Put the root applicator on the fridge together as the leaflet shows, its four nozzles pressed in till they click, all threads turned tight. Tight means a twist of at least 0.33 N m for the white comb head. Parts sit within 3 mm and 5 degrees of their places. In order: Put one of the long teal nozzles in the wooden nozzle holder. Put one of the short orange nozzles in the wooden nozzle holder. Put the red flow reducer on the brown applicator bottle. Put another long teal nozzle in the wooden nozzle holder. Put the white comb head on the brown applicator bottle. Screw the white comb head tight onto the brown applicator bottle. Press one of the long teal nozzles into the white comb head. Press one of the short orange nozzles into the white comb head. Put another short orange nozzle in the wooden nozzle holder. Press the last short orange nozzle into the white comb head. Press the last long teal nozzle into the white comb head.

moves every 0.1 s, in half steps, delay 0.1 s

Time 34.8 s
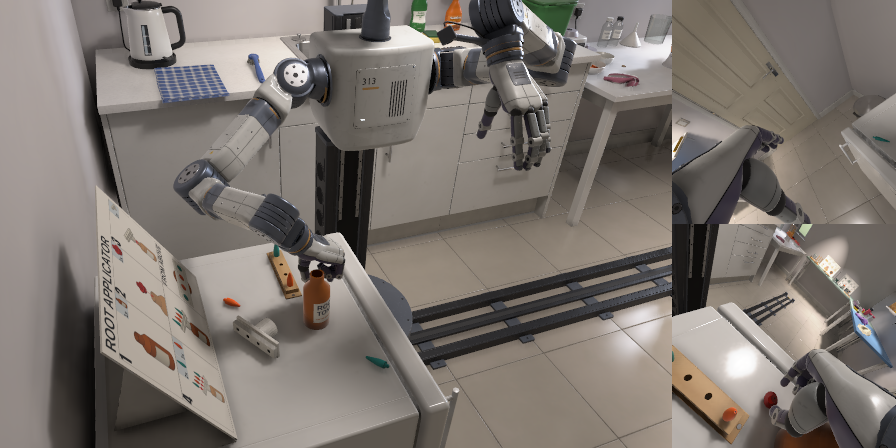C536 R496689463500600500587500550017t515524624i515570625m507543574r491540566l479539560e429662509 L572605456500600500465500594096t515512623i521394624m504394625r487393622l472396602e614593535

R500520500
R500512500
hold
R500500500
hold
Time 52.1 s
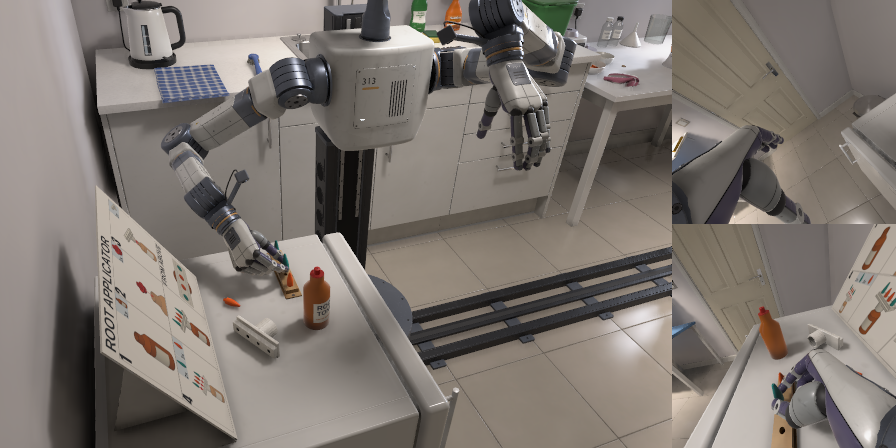C536 R475689476577564508509502400002t516534624i516558625m507545563r490543556l478542551e403668572 L572605456500600500465500594096t515512623i521394624m504394625r487393622l472396602e614593535

R500512500
R500514500500500502500t502512496i501490497
R500512500
hold
hold
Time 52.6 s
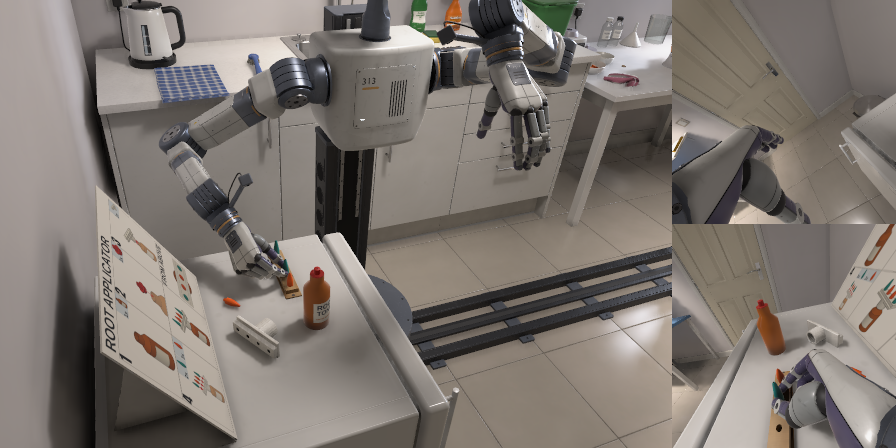C536 R475692476575566508509502400002t516535624i516559626m507545563r490543556l478542551e403668572 L572605456500600500465500594096t515512623i521394624m504394625r487393622l472396602e614593535

Rt501510496i502488496
hold
hold
hold
R500502500t500508498i501491497
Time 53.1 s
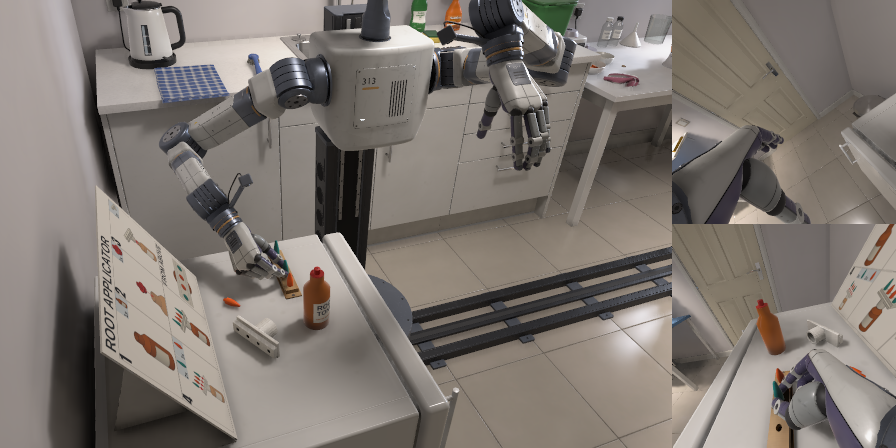C536 R475692476575566508509502400002t516535624i516558626m507545563r490543556l478542551e403668572 L572605456500600500465500594096t515512623i521394624m504394625r487393622l472396602e614593535

Rt500503499i500497499
R498502500t500499500i500501500
Rt500497500i499503500
Rt500495500i499505500
Rt500491500i500510499m500498503r500498503l500498504
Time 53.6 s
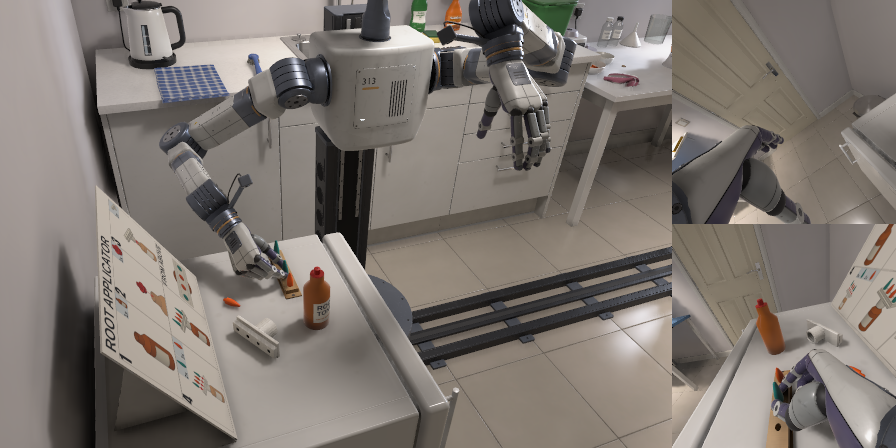C536 R475692476575566508509502400007t516531624i515561626m507545563r490543556l478542551e403668572 L572605456500600500465500594096t515512623i521394624m504394625r487393622l472396602e614593535

R498492498t500495501i500507500m500499504r500497504l500499503
R492482499m500499507r500500505l501498506
R486468497t499500500m500500506r500500503
R480462498i500499500m500500503r500500502l500500503
R480458498m500500502r500500502l500500502
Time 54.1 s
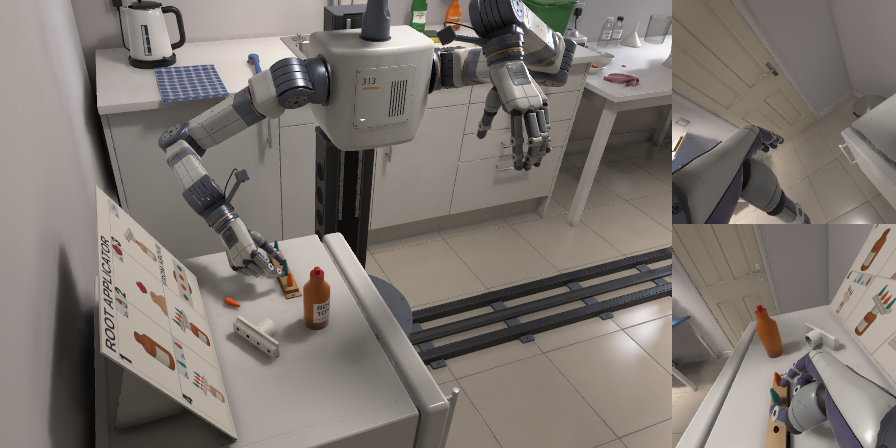C536 R472687475575566508509502400015t515526624i515569626m507544571r490541562l478539557e402667572 L572605456500600500466500594096t515512623i521394624m504394625r487393622l472396602e614593535

R482464498m500500502r500500502
R490476499r500500502
Rm499500502r500500502l501500501
Rm499500502
Rr500500501
Rm500500501r500499501
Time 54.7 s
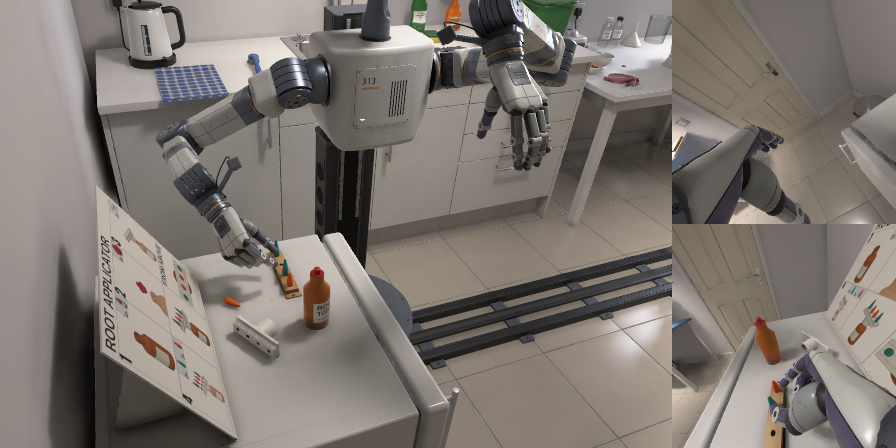C536 R470682475575566508509502400015t515526624i515568626m506543574r490541565l479539559e402665572 L572605456500600500465500594096t515512623i521394624m504394625r487393622l472396602e614593535

R504498500
R514494497
R533486493
R555478491e488478459
R575468487
R587464486
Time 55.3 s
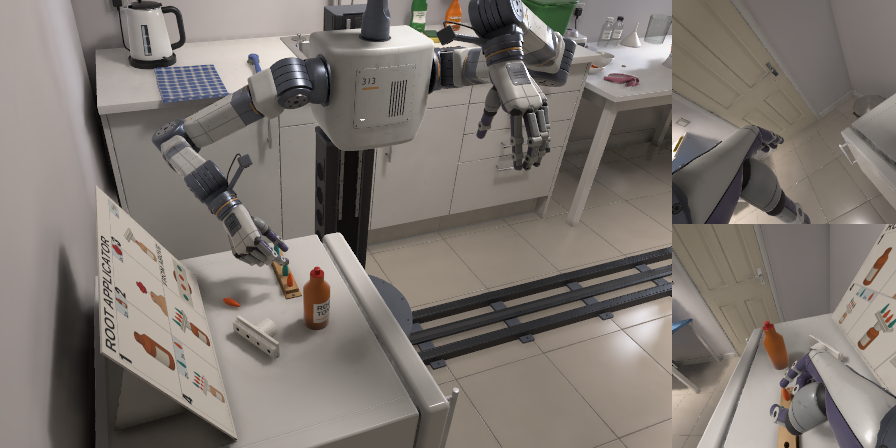C536 R480678474575566508509503400014t515526624i515568626m506543574r490540566l479539559e400662564 L572605456500600500465500594096t515512623i521394624m504394625r487393622l472396602e614593535

R595460483
R595460483
R591460484
R577466487e502436413
R565472488e516472428
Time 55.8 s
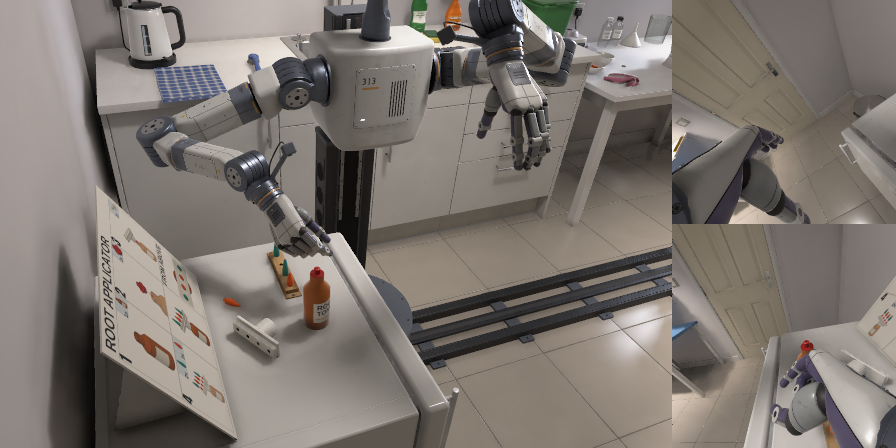C536 R502669470575566508509502400014t515526624i515568626m506543574r490540566l479539559e399649541 L572605456500600500465500594096t515512623i521394624m504394625r487393622l472396602e614593535

R557476489e531520443
R555478491
R540484494
hold
R504498500
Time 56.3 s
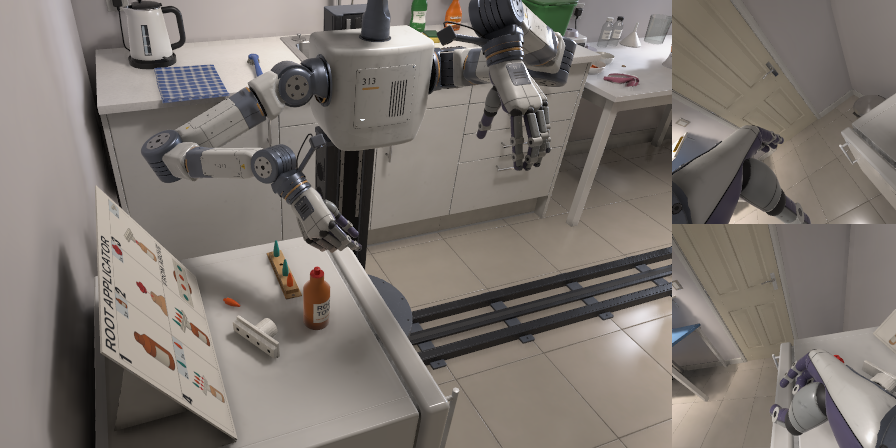C536 R513664468575566508509502400014t515526624i515568626m506543574r490540566l479539559e406655531 L572605456500600500465500594096t515512623i521394624m504394625r487393622l472396602e614593535

hold
hold
R500498498 L500498500
R500488500e500486500 L500488500e500488500
R500472500e498470500 L500472500e500472500
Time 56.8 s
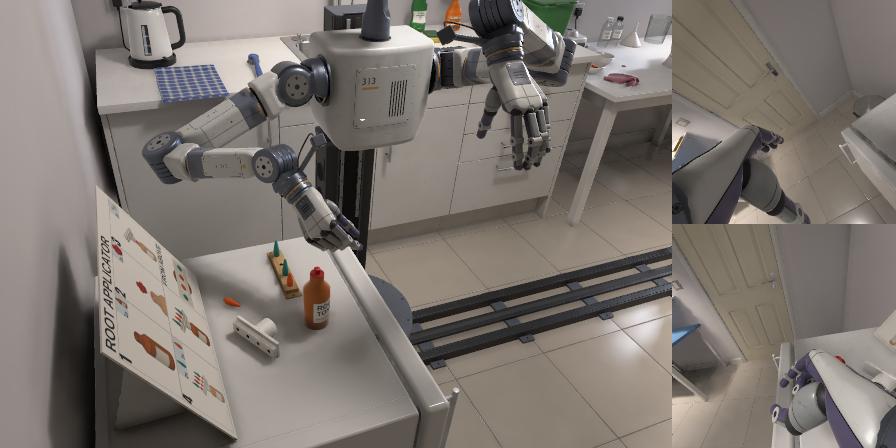C536 R513664468575566508509502400014t515526624i515568626m506543574r490540566l479539559e406654531 L572605456500600500465500594096t515512623i521394624m504394625r487393622l472396602e614593535

R498456500e500456500 L500456500e498456500
R500444500e500450496 L500444502e496450500
R500446500e500452496 L500446500e496450500
R500454500e500456498 L500454500e498456500
R500462500e500460502 L500462498e500460500
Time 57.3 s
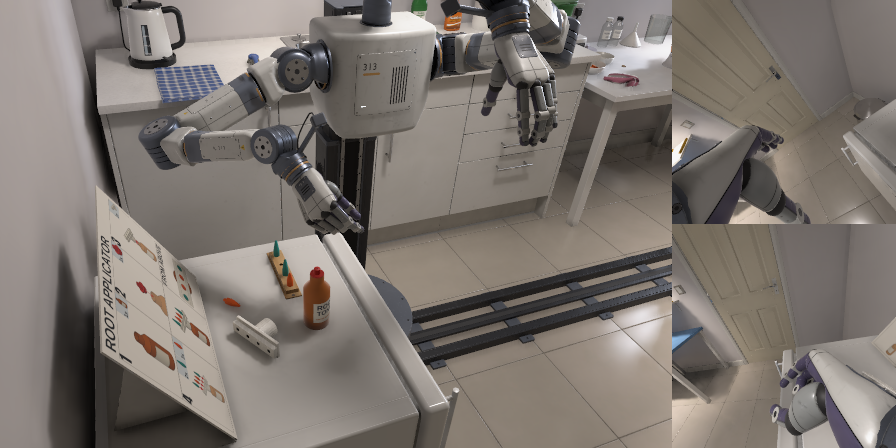C536 R513651468575566508509502400014t515526624i515568626m506543574r490540566l479539559e406643530 L572592456500600500466500594096t515512623i521394624m504394625r487393622l472396602e614581535

R500460500e500458502 L500460500e502460500
R500456500e500456500 L500456500e502456500
R500462500e500458502 L500462500e504460500
R500478500e500470504 L500478500e504472500
hold
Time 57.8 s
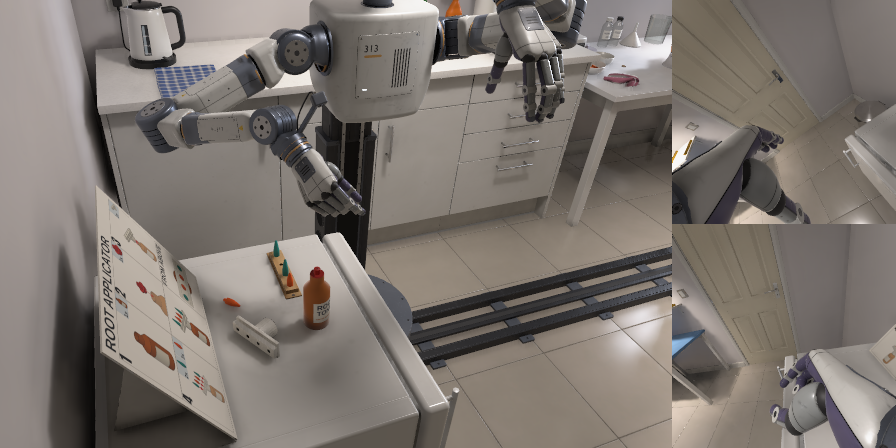C536 R513642468575566508509502400014t515526624i515568626m506543574r490540566l479539559e406633531 L572583456500600500466500594096t515512623i521394624m504394625r487393622l472396602e614571535

hold
hold
hold
hold
B500499499
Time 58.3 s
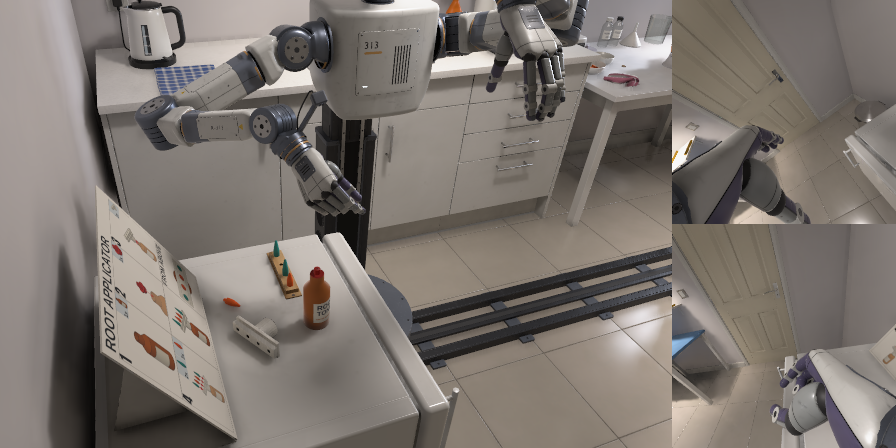C536 R513642468575566508509502400014t515526624i515568626m506543574r490540566l479539559e406633531 L572584456500600500465500594096t515512623i521394624m504394625r487393622l472396602e614571535

B500496492
B500489478
B500482463
B501474449
B502469439
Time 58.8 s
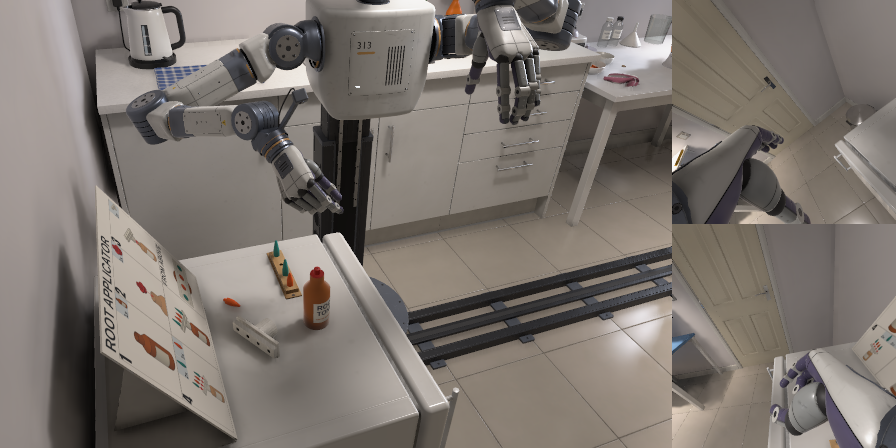C536 R495642467575566501499502400014t515526624i515568626m506543574r490540566l479539559e393633540 L552584450500600500474500597096t515512623i521394624m504394625r487393622l472396602e601571524

B503464430
B505462425
B508461421
B510462423
B511465428
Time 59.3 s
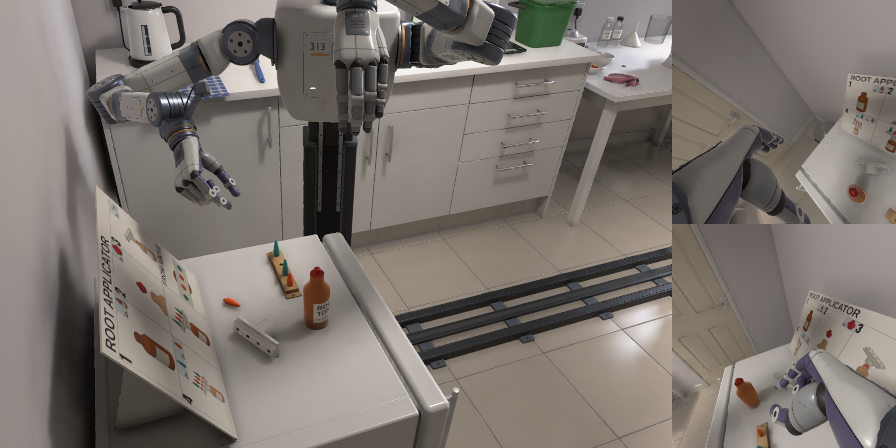C536 R440642471573566481473502404014t515526624i515568626m506543574r490540566l479539559e363633567 L491584439500600500501500600096t515512623i521394624m504394625r487393622l472396602e559571497

B511470436
B511476445
B509482458
B506488472
hold
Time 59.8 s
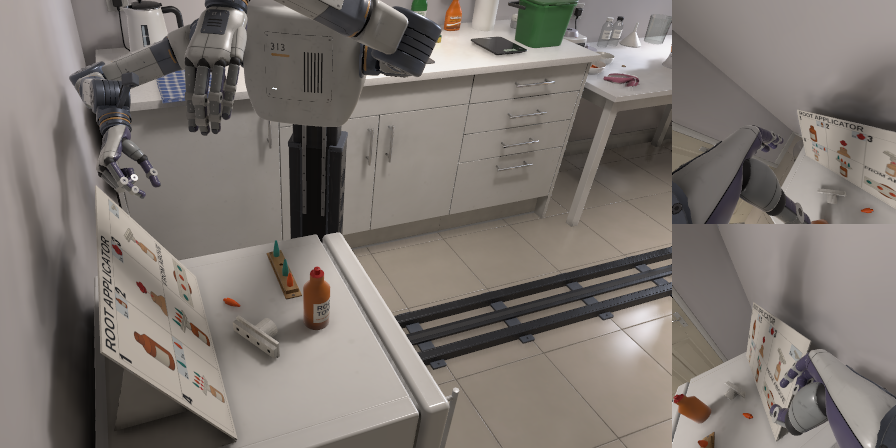C536 R407643478569565468456502410014t515526624i515568626m506543574r490540566l479539559e348633587 L451584438501600500519500598096t515512623i521394624m504394625r487393622l472396602e528571484

hold
hold
hold
hold
hold
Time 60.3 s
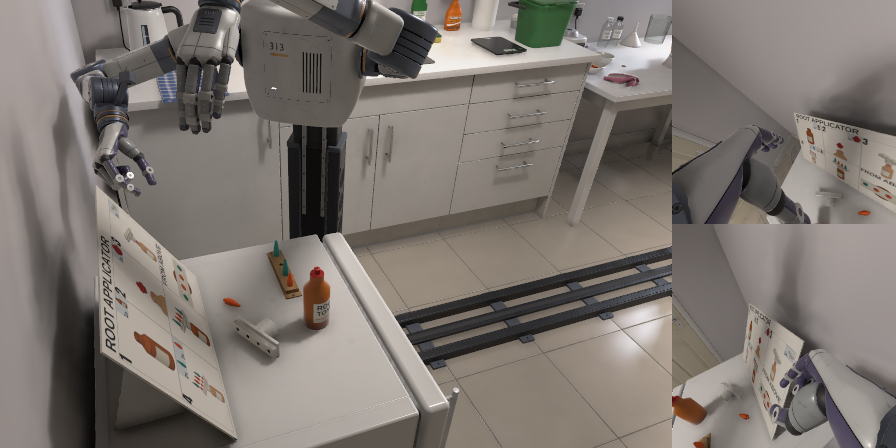C536 R407642478568566468456502410014t515526624i515568626m506543574r490540566l479539559e348633588 L452583438500600500519500598096t515512623i521394624m504394625r487393622l472396602e528571483

hold
hold
hold
hold
hold
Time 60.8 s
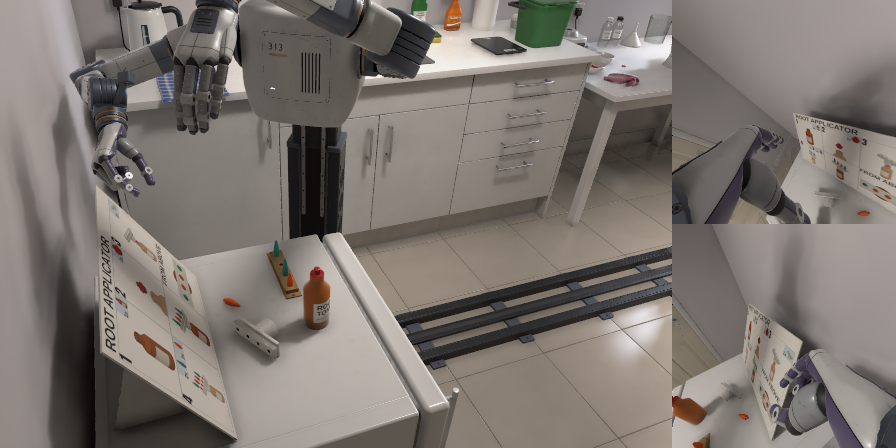C536 R407642478568566468456502410014t515526624i515568626m506543574r490540566l479539559e348633588 L451584438500600500519500598096t515512623i521394624m504394625r487393622l472396602e528571483

hold
Li499500500m500505500r500501500
Li497500500m500529496r500518501l500505503
Li496500500m501553477r501548490l503533506
Li495500500m502552460r502562461l507560489
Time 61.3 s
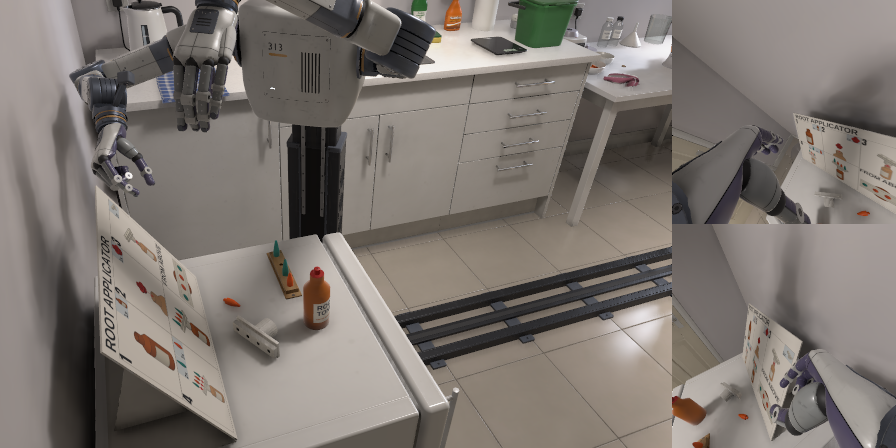C536 R407642478568566468456502410014t515526624i515568626m506543574r490540566l479539559e348633588 L451584438500600500519500598087t515512623i518394624m504426619r488416622l473407607e528571483

Lm502530456r502543450l507557460
Lm501510472r501516459l502528455
Lm500501489r501502481
Lm500501497l500498489
L500502500t500496501i500508501r500500497
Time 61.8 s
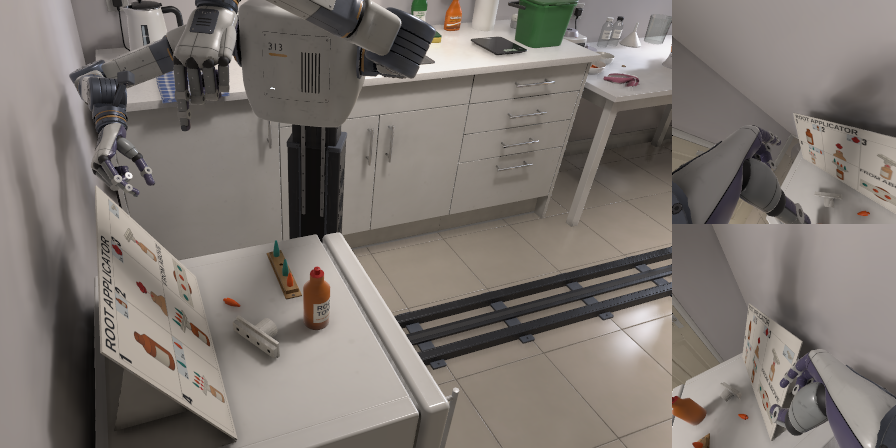C536 R407642478568566468456502410014t515526624i515568626m506543574r490540566l479539559e348633588 L451584438500600500519500598072t515512623i515395624m506456575r490460568l478461562e528571483

L504514500500496500500t500488502i500517502
L508530497500490498500t500487501i500516501r500500499
L514560497502482498500t500488500i500513500
L516586495502474496500t500490500i500505500
L520608494502468496500t500497500i500504500
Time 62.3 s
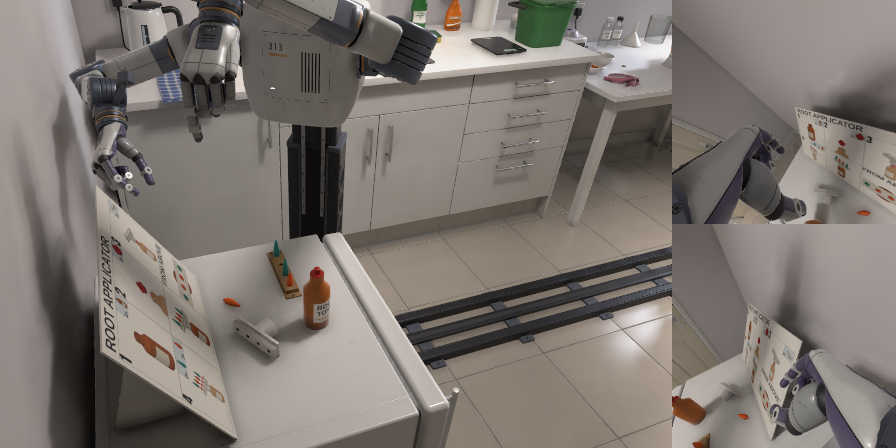C536 R407642479568566468456502410014t515526624i515568626m506543574r490540566l479539559e348633588 L453594438501600501508499600045t515496625i515415625m506457575r490460566l478461560e530577481

L520614494502466496500t500484500i501518499m500500498r500500498l501500498e509548487
L522618494502466496500t500496500i500501500m500499500r500499500l501500500e507540489
L522620494501464494500r500500501e503530494
L522616494503466494500m500500501r500500501e497536494
L522618494504464496500e495548494
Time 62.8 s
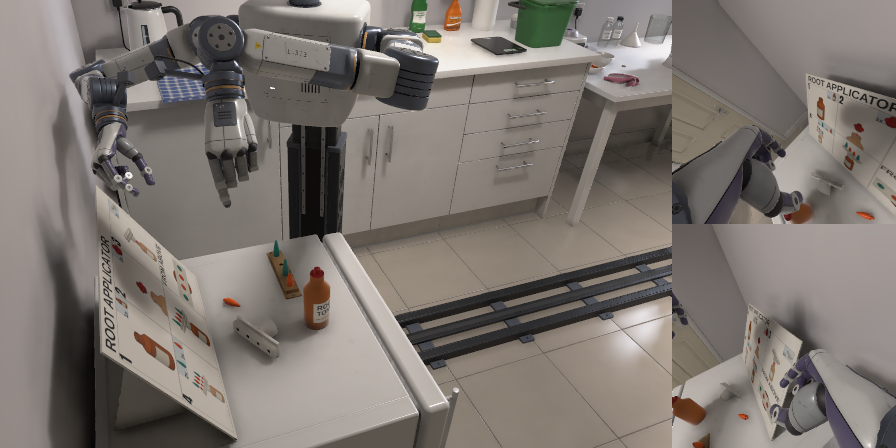C536 R407642479568566468456502410014t515526624i515568626m506543574r490540566l479539559e348633588 L459623436505600503478498598038t515489625i515417625m506456574r490460566l479461560e531587479

L522618494502464496500e487558493
L524620494502464496500e488560495
L522616494501466494500e482562498
L522618494501466494500e482560502
L520618494502464496500
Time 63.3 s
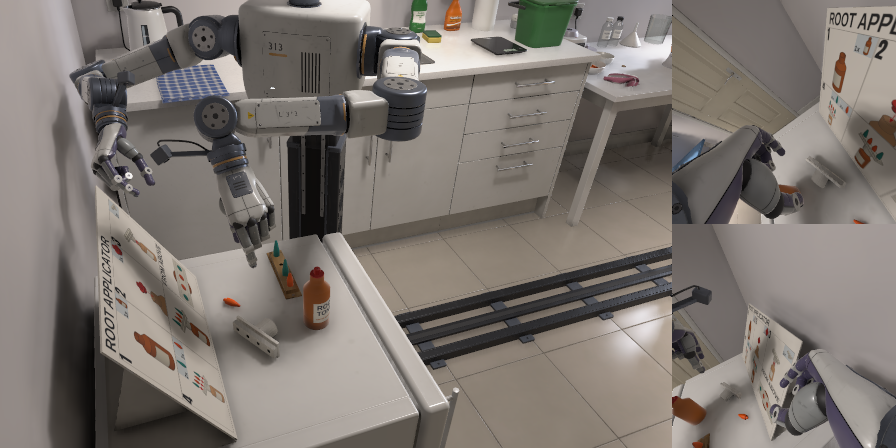C536 R407642478568566468456502410014t515526624i515568626m506543574r490540566l479539559e348633588 L464652435508600507450498587038t515490625i515417625m506456574r490460566l479461560e528602478

L522620494502464496500
L522616494502464496500
L522614494501466494500
L520602496502472496500e471552515
L516590499500478496500e473542515
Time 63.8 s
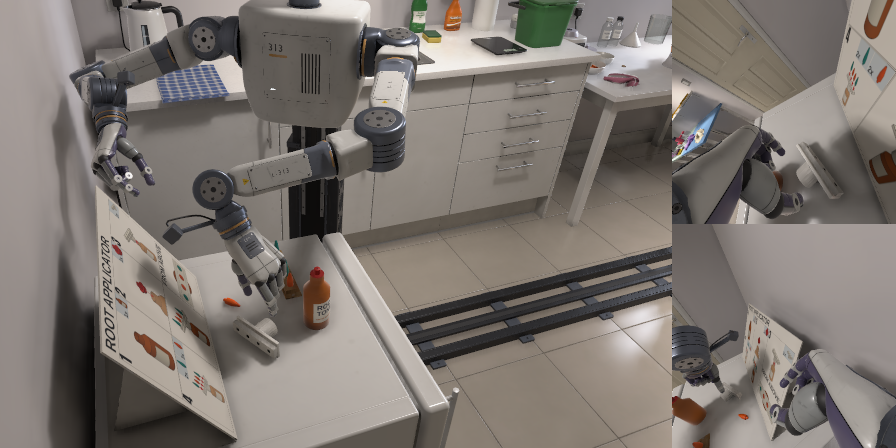C536 R407642478568566468456502410014t515526624i515568626m506543574r490540566l479539559e348633588 L470681434509599511427499568038t515490625i515417625m506456574r490460566l479461560e521618481

L510566499500486498500
L504548502
L500530500
L500524502
L502514500
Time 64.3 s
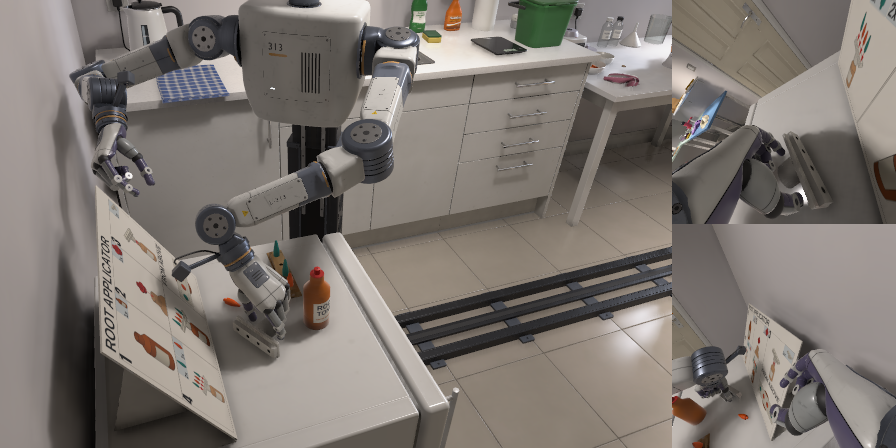C536 R407642478568566468456502410014t515526624i515568626m506543574r490540566l479539559e348633588 L471693434509599512423500564038t515490625i515417625m506456574r490460566l479461560e518624483

hold
hold
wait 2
Lt500494500i500505500
hold
Lt500494500i500505500
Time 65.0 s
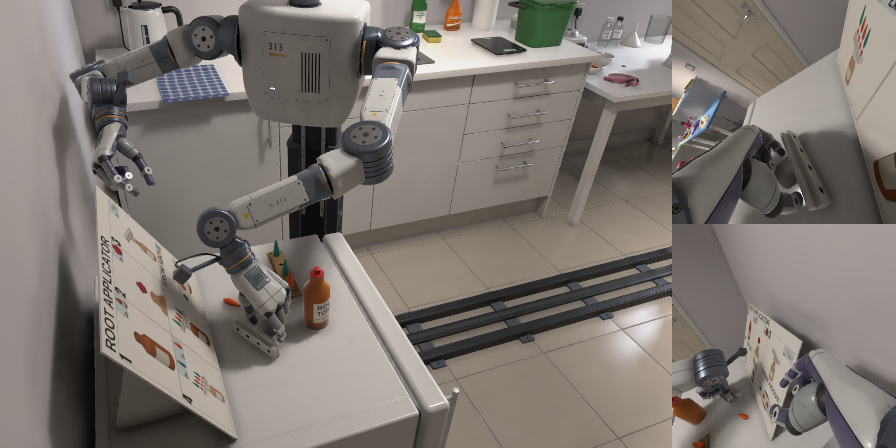C536 R407642478568566468456502410014t515526624i515568626m506543574r490540566l479539559e348633588 L471693434509599511423500564032t515486625i515420625m506456574r490460566l479461560e518624483

Lt500496500i500505500
Lt500497500i500505500
Lt500496500i500505500
Lt500496500i500505500
Lt500495500i500505500
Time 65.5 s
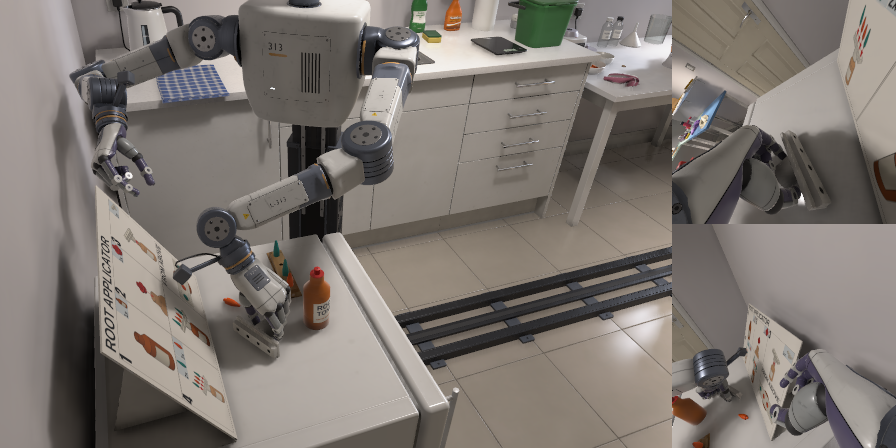C536 R407642478568566468456502410014t515526624i515568626m506543574r490540566l479539559e348633588 L471693434509599511423500564023t515480625i515427625m506457574r490460566l479461560e518624483

Lt500495500i500505500
Lt500494499i500506499
Lt502478493i503522493m500500498r500500498l500500498
Lt504463485i506536484m500500497r500500497
L500498500t504457481i507541480m500500497r500500497l501500497
L498492500i507541480m500500497r500500497
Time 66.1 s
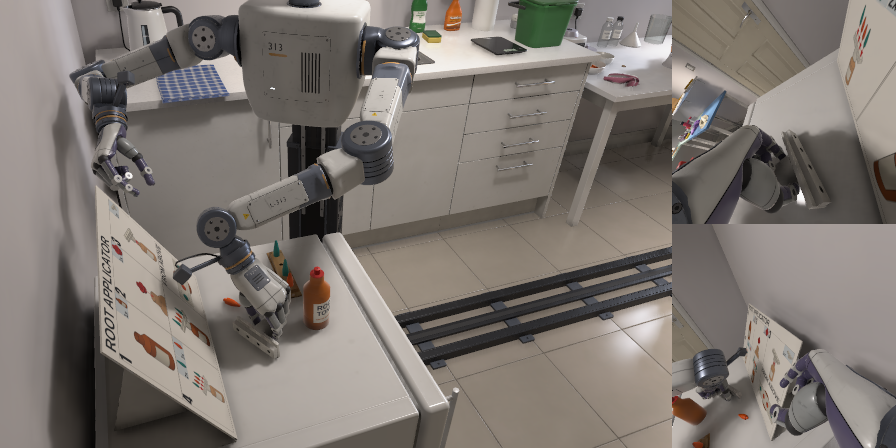C536 R407642478568566468456502410014t515526624i515568626m506543574r490540566l479539559e348633588 L471693434509599511423500564017t516476624i515431625m506457572r490460564l479461558e518624483

L500484498m500500497r500500497l501500497
L501474494498502502500m500500497r500500497
L509470485499504508500m500500497r500500497l500500498
L519466470497510516500m500500497r500500497l500500498
L530468457498516522500
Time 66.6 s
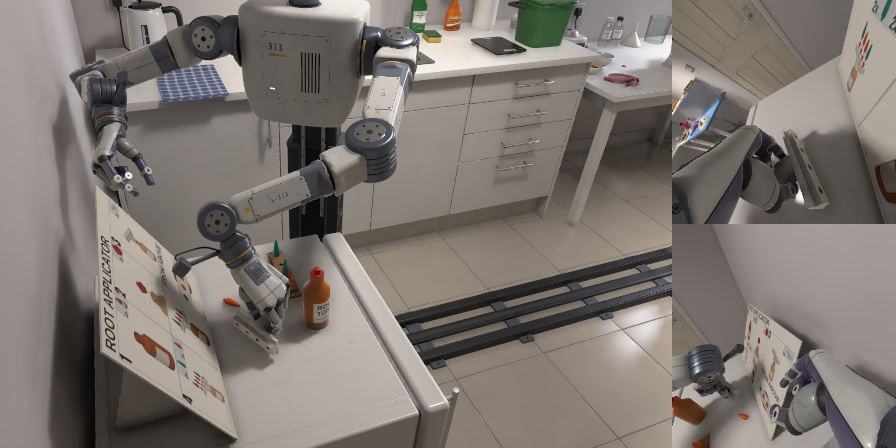C536 R407642478568566468456502410014t515526624i515568626m506543574r490540566l479539559e348633588 L472688432506599511424498565017t515475624i516430625m506456567r490460560l479461554e523621481

L539468444497520528500t506459482m500500497r500499498l500499498
L542468438497522532500
L544470436497524534500e592484498
L544472436497524536500t505459481m500499499r499499499l500499499e587488502
L542472438495524535500e579492507
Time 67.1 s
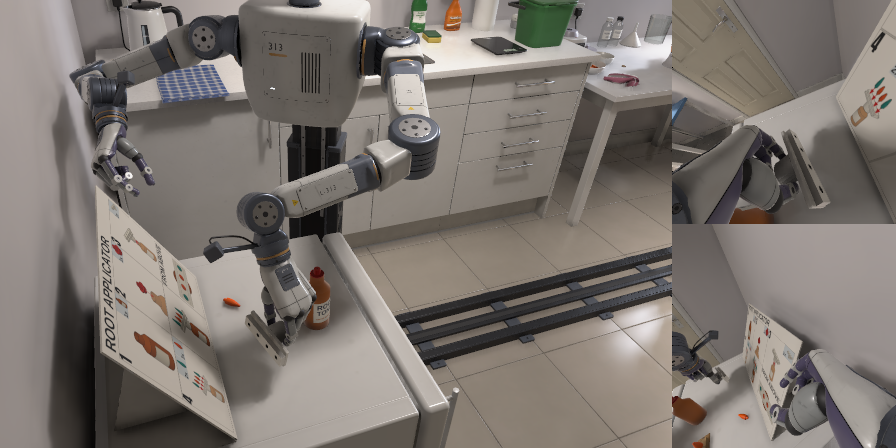C536 R407642478568566468456502410014t515526624i515568626m506543574r490540566l479539559e348633588 L480681418483598509440482578017t515476624i516430625m506456564r491459557l479460552e544617480

L544472436495524535500
L544472434495524535500m500499499r500498499l500499499
L544472436497524536500
L545470440497524536500
L546468450495524535500
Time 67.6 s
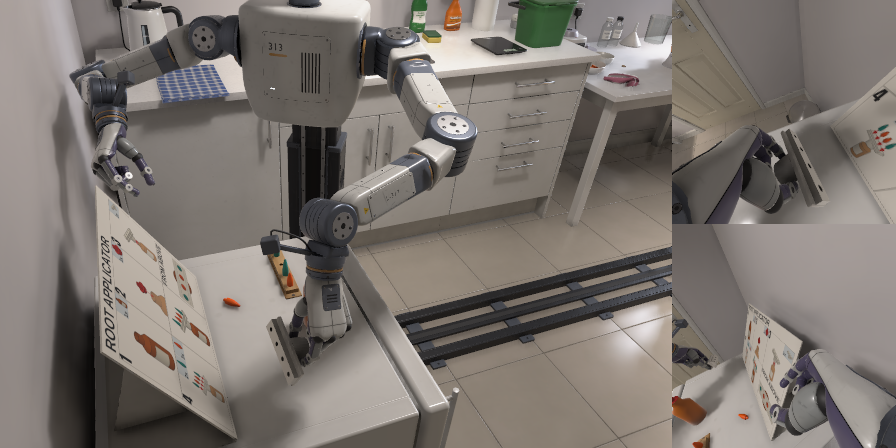C536 R407642478568566468456502410014t515526624i515568626m506543574r490540566l479539559e348633588 L490673402457589513465470589017t516475624i515430625m506455563r490457556l478458551e557618482

L547462466495524535500
L549456485495524535500
L551446503495522535500
L550446518495522535500
L543450528495524535500
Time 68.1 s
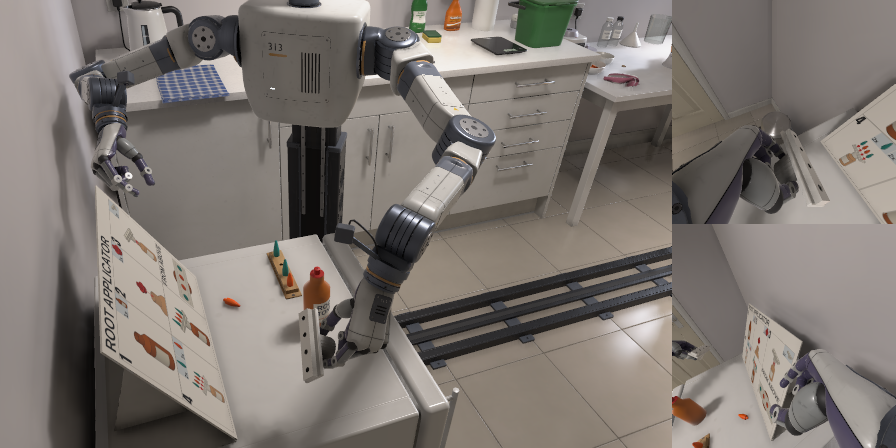C536 R407642478568566468456502410014t515526624i515568626m506543574r490540566l479539559e348633588 L501662397436574521493467594017t516475624i515430625m506455562r490457556l478458551e568621486

L528466540497526534500
L509482551497526534500
L494496563497524534500e539538535
L486504572497524536500e538542539
L485506576497524536500
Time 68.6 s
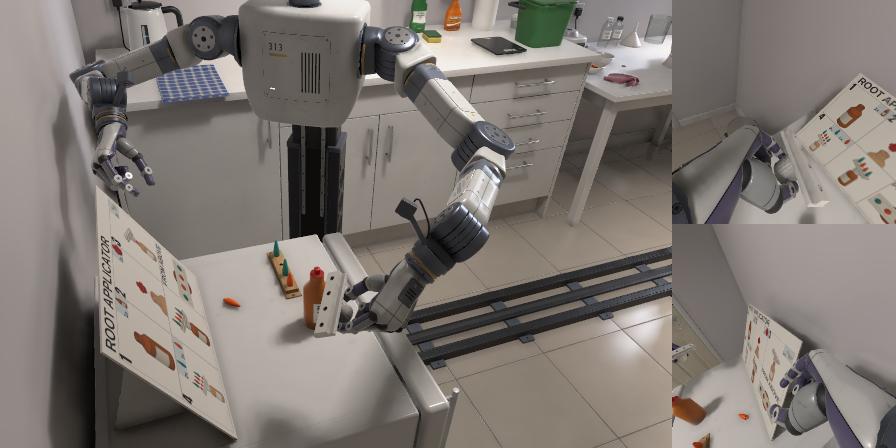C536 R407642478568566468456502410014t515526624i515568626m506543574r490540566l479539559e348633588 L504655409423554534522473594017t516475624i515430625m506455562r490457556l478458551e579629494

L483508576497524534500
L481508574497524534500
L479508574497526534500
L479508574497526534500
L481508574497524534500
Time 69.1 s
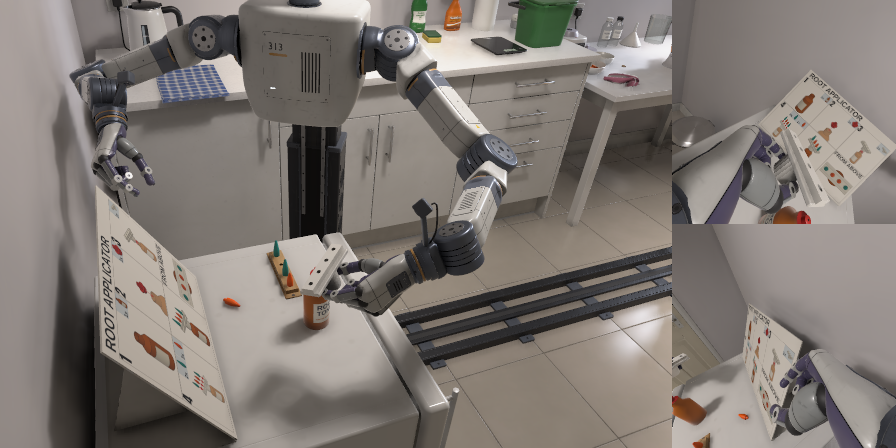C536 R407642478568566468456502410014t515526624i515568626m506543574r490540566l479539559e348633588 L500656429419532549547486587017t516475624i515430625m506455562r490457556l478458551e582641503

L482512568497522532500
L485516556498518526500
L490518539500512518500
L492520521501508510500
L497516508
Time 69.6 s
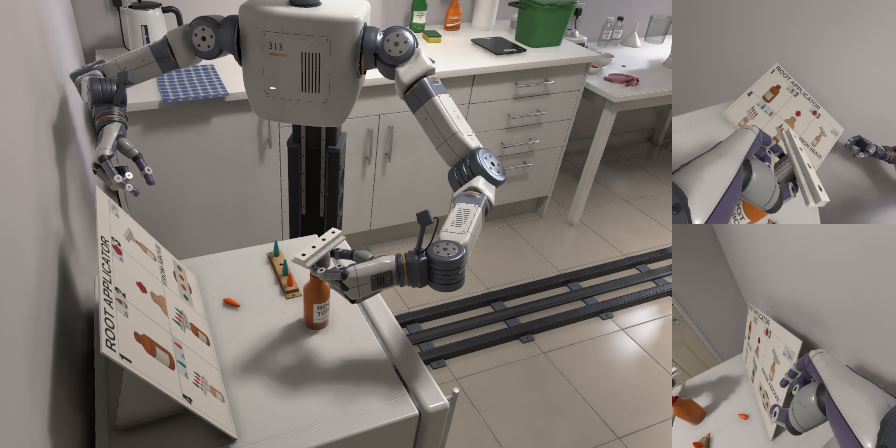C536 R407642478568566468456502410014t515526624i515568626m506543574r490540566l479539559e348633588 L496658443422515561561499579017t516475624i515430625m506455562r490457556l478458551e580650509

hold
hold
hold
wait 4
L500502502500498502500
L498506502502496504500
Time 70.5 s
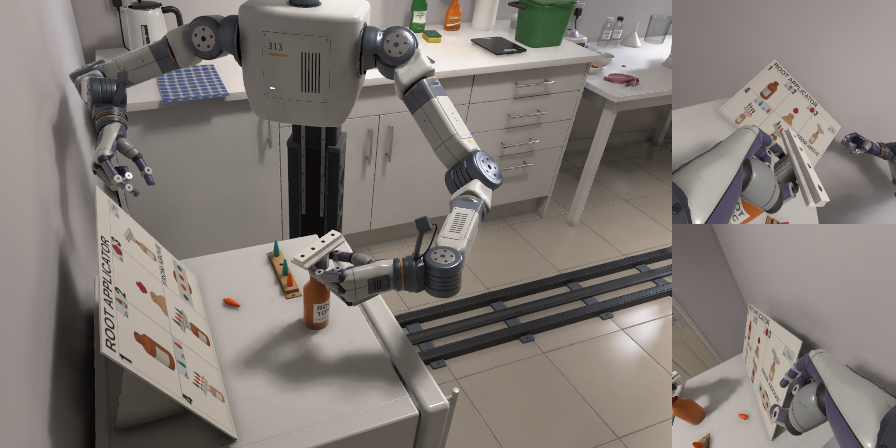C536 R407642478568566468456502410014t515526624i515568626m506543574r490540566l479539559e348633588 L496660444422514561562499578017t516475624i515430625m506455562r490457556l478458551e579651509

L498510502503496506500e503506508
L496512502503496506500t505460482i507543479
L498514502
L498514502
L500514500
